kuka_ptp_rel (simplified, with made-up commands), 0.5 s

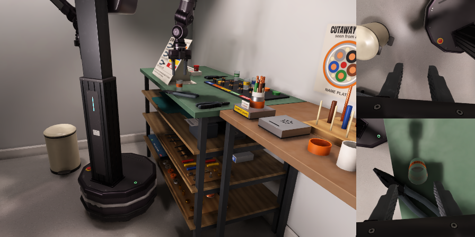R joints 24 112 -114 128 -1 -18 39, 43 -419 954, -1 -1 -100, 68 -73 0, 52. L joints 58 105 -127 142 -28 -40 69, 113 309 980, 0 0 -100, -50 -87 0, 36. Torso joints 929. Base. Camera -1172 -942 1187, 86 37 -35, 40 -92 2

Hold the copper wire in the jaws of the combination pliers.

R: PTP_REL {A1 -0.02, A2 0.03, A3 -0.03, A4 0.19, A5 0.06, A6 -0.21, A7 -0.03}
L: PTP_REL {A1 -0.01, A2 -0.03, A3 -0.02, A4 -0.19, A5 0.13, A6 0.19, A7 -0.13}
SET_base({forward -23.4, left -28.4, turn_left -12.41})
